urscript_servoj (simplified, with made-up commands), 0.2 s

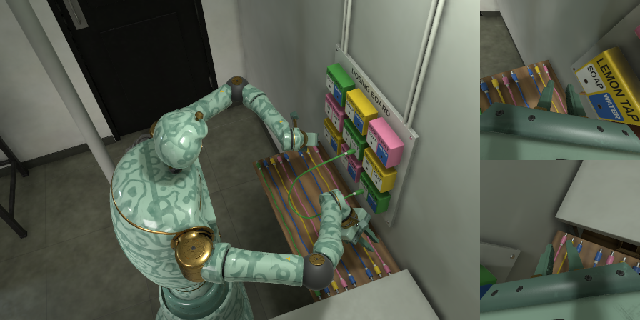R joints 99 30 -107 92 81 -106 -21, 620 -240 152, 50 -47 -73, -78 -61 -14, 24. L joints 102 30 -101 104 92 -126 -4, 586 206 222, 55 48 -68, 78 -59 22, 24. Torso joints 285. Camera 156 -826 1423, 9 65 -76, 96 -27 -11
right: servoj([1.7224, 0.5249, -1.8658, 1.6141, 1.4129, -1.8540, -0.3716])
right: rq_move(199)
left: servoj([1.7864, 0.5169, -1.7576, 1.8133, 1.6110, -2.1997, -0.0655])
left: rq_move(199)
set_torso([0.285])

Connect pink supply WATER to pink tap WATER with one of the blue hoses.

right: servoj([1.6511, 0.4612, -1.8831, 1.4284, 1.4365, -1.8591, -0.3266])
left: servoj([1.7315, 0.4873, -1.8199, 1.6779, 1.6387, -2.2217, 0.0035])
